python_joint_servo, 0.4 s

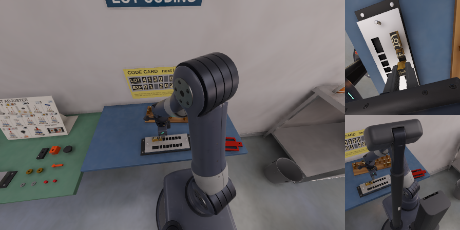R joints -26 29 107 1 44 -64, 381 164 93, -1 1 -100, 100 0 -1, 15. Torso joints 542. Base. Head -6 50. Camera 17 146 713, 63 -7 -77, -11 -99 0
arm.servo_j([-0.462, 0.505, 1.875, 0.017, 0.761, -1.124])
arm.gripper.move(0.015)
torso.move(0.542)
base.move(0.000, 0.000, 0.000)
head.move(-0.109, 0.879)

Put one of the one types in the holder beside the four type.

arm.servo_j([-0.465, 0.518, 1.879, 0.019, 0.743, -1.118])
arm.gripper.move(0.000)
